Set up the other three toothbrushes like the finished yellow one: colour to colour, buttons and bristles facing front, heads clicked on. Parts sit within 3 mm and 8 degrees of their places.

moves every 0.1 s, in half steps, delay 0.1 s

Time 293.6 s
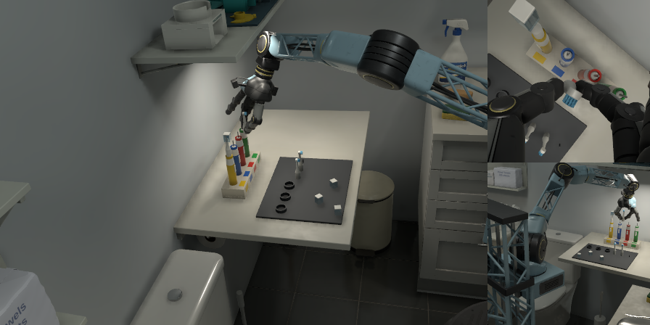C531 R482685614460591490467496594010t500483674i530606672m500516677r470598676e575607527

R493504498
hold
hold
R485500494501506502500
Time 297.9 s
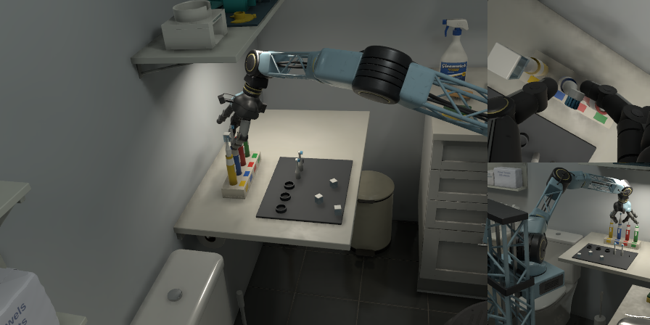C531 R471696609457590496478494597028t500474675i530617664m500525677r470612667e571614523

Ri500505496
Ri500505495r500506495
R501496502t500498501i500504496m500501500r500505495
R507478502r500505495e502494496
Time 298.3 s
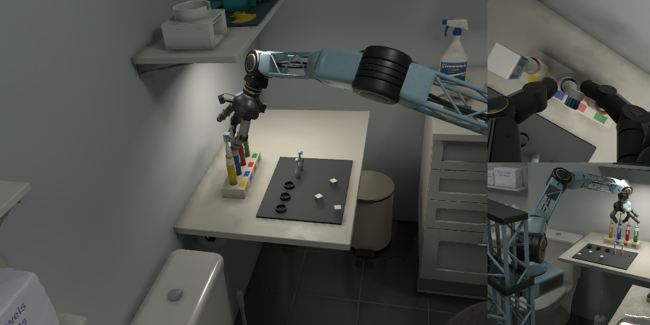C531 R471696609457590496478494597029t500473675i530622660m500525678r470620661e571614523

R515456503t500498500i500503497
R521440504t500499500i500503497r500505496
R524440504
R533466507i500503497
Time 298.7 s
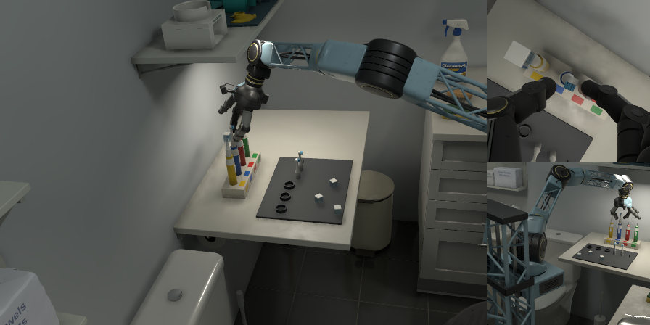C531 R474686610457590496478494597031t500471676i530619662m500526678r470621661e573610522

R548496506i500503497e512478486
R573522509i500503497e512476480
R593538511i500503497e517470479
R605548514499498498500i500503497e519468488
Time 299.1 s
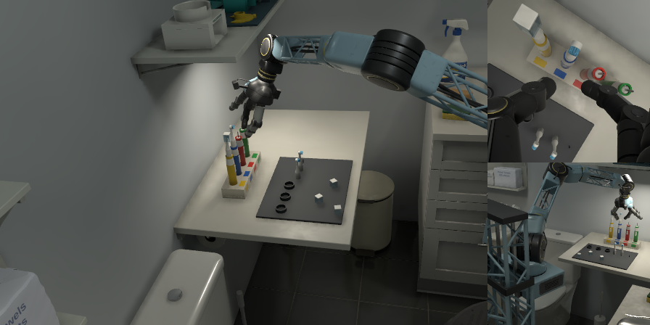C531 R486686611457590496478494597031t500471676i530617663m500526678r470623658e576604519

R607552513e518472494
R608556511i500505496e514476499
R608556511i500506495e514480502
R607558513499498498500e510486510
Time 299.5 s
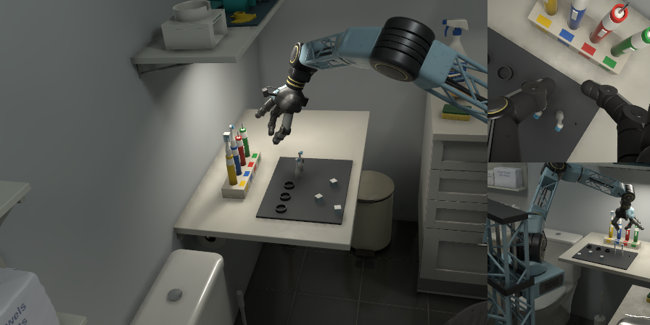C531 R509697614457590495477495597031t500471676i530617664m500526678r470623658e580597517

R601560512498498497500i500505496
R588562512i500505496
R573562511
R551554513i500503497e490516520
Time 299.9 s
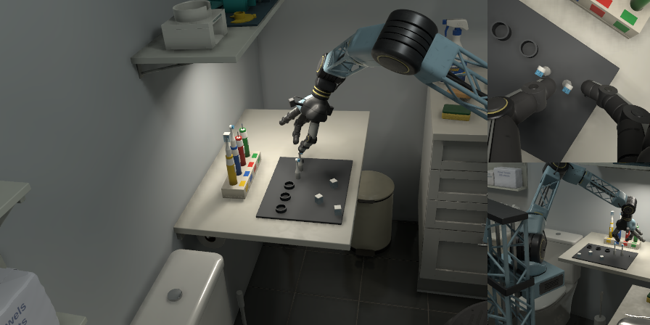C531 R528710616457590494476496597031t500471676i530622660m500526678r470623658e582595520

R530542512i500503497e487520516
R512524506
Ri500504496
hold
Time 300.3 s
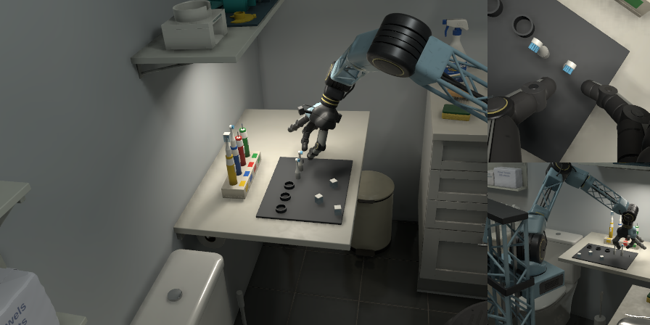C531 R534718618458590493476496597031t500471676i530622660m500526678r470623658e580598524

hold
R490514500
R479528499
R473544495i500505496
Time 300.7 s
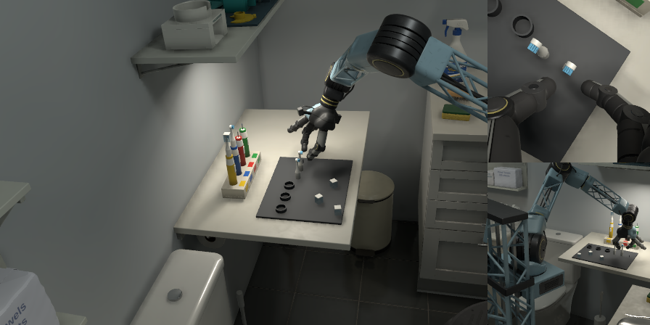C531 R533719618458590494476496597031t500471676i530622660m500526678r470623658e580598524

R474548493500502500500e479534499
R478542492i500503497
R482532494
R492514499
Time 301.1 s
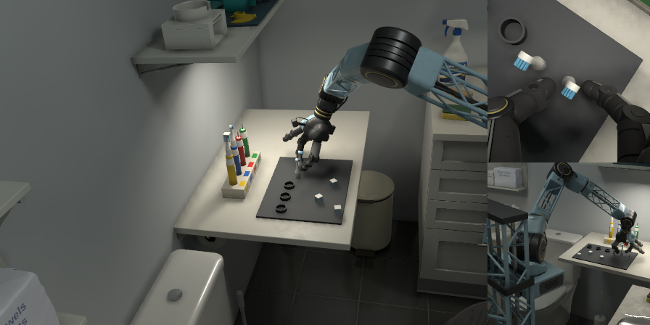C531 R528728617458591494477496597032t500471676i530625656m500526678r470623658e576605525

hold
R500500500
Rt500502500m500498500
Rt500505500m500495500
hold
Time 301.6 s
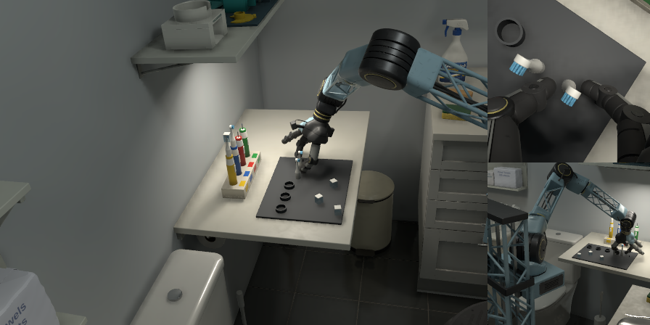C531 R527730617458591494477496597030t500472676i530625656m500526678r470623658e575606525

R500498500t500505500m500495500
Rt500505500m500494500
Rt500505500
Rt500505500m500494500
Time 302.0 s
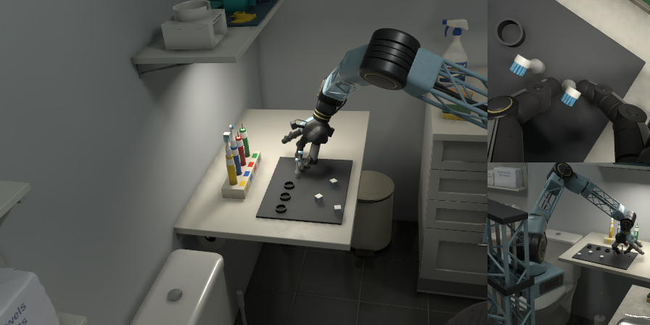C531 R527729617458591494477496597018t500478676i530625656m500519678r470623658e575606525

Rt500505500m500494500
Rt500504498i500499501m500492497r500501499
Rt500514494i500494505m500477489r500498502
Rt500524488i500493506m500463479r500494505
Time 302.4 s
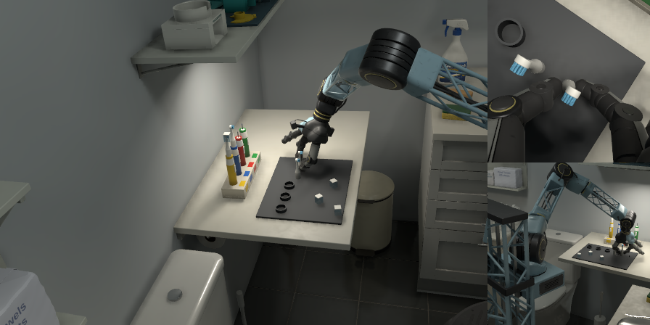C531 R527729617458591494477496597013t500480676i530625657m500516679r470623659e575606525

Rt500527486i500493506m500460476r500491507
Rt500527487i500492506r500491507
Ri500492506r500493505
Rt500525488i500492506r500497502
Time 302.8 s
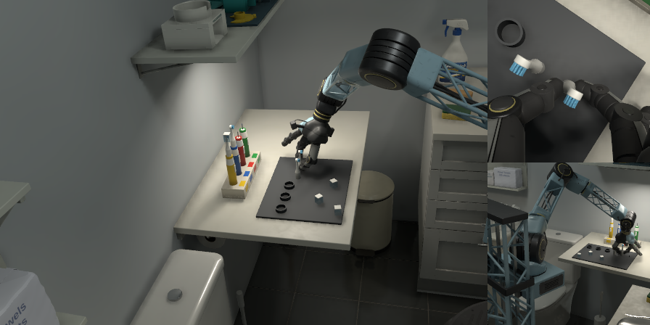C531 R527730617458591494477496597009t500483675i530616664m500515678r470611668e575606525

Ri500492505m500460476
Ri500492505r500501499
R500496500i500492505
R500478500i500492505
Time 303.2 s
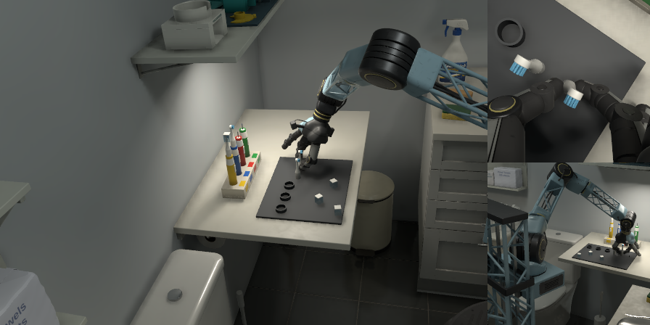C531 R527730617458591494477496597009t500483675i530606670m500515678r470605672e575606525

R498458501i500492504
R491448507i500495502r500504497e509482493
R475446517e506492498
R452440523i500497501e502498503
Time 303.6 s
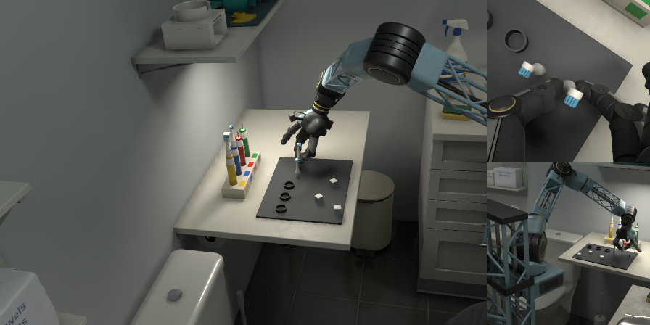C531 R526721618458590494477496597009t500483675i530598675m500515678r470603674e577602524

R432430523e499502508
R414426520500498500500e495508509
R407426518e493514513
R403426516e494516518
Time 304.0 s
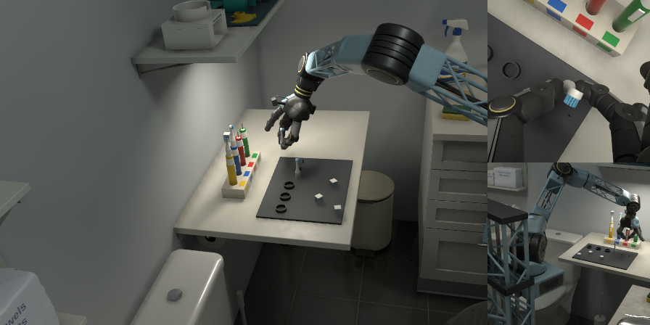C531 R510707622459591493476496597009t500483675i530596676m500515678r470602674e577603525

R406426516e494518525
R413432515e492520529
R422440514500498503500e494520531
R439452510e497516528
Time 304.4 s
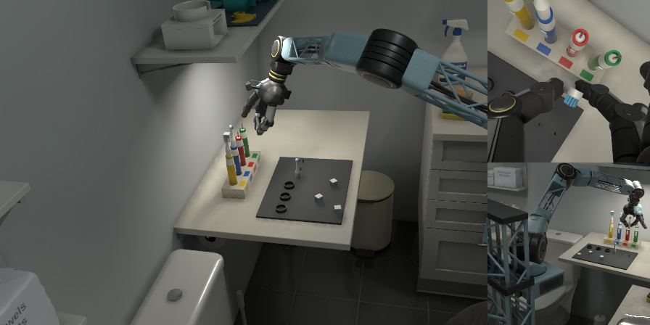C531 R491692625459591493476496597009t500483675i530595676m500515678r470602674e575607530

R459468507
R480484503
hold
R500500500
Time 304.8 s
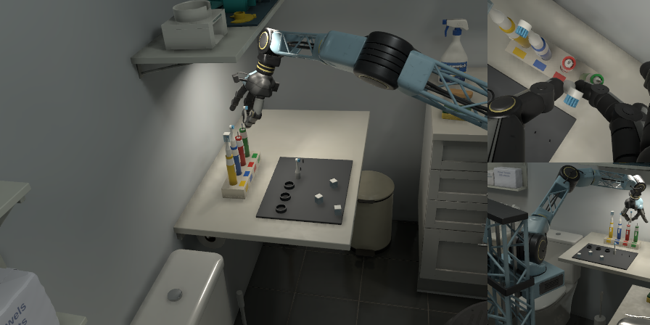C531 R484686626459591493475496597009t500483675i530595676m500515678r470602674e575610535

hold
hold
hold
R483500498504506502500
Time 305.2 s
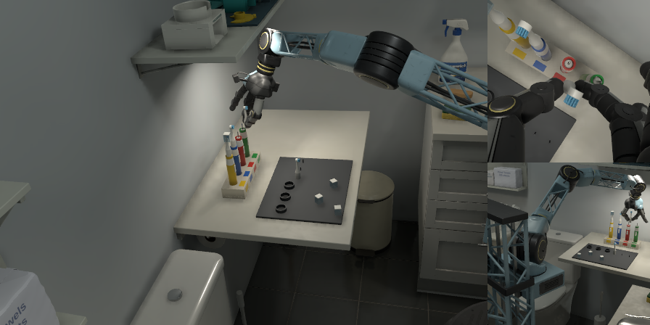C531 R484686626458590493475496597009t500483675i530595676m500515678r470602674e575610535

R467500493507510502500
R456502486507512502500
R460506488507512502500
R475516494
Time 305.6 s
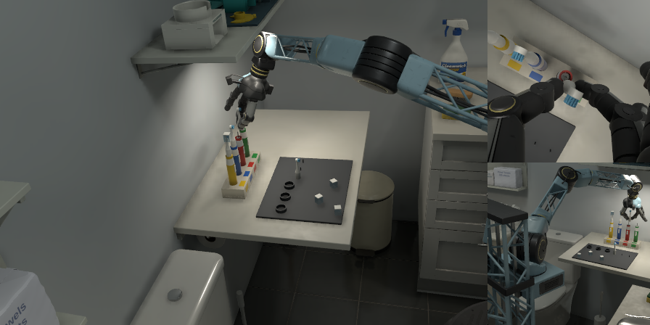C531 R477687625457590499482492598009t500483675i530595676m500515678r470602674e573611532

R490520497
R500514503
hold
R502500499
